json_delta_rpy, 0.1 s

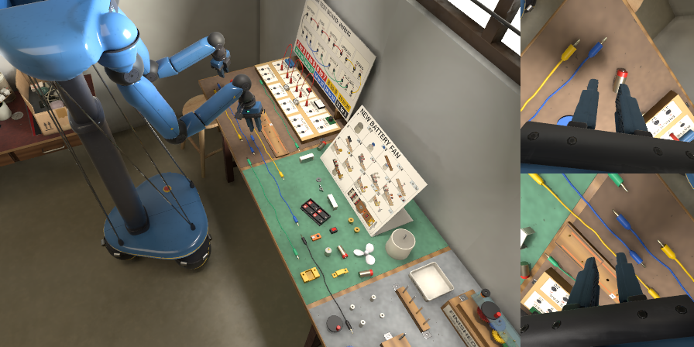R 514 -168 111, 17 -22 -96, -79 55 -26, 25. L 507 237 111, 16 22 -96, 79 56 26, 25. Base. Camera 86 -1269 1339, 23 56 -80, 93 -37 0

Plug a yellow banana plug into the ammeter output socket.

{"base": {"forward": -13.9, "left": 4.1, "turn_left": 0.0}}
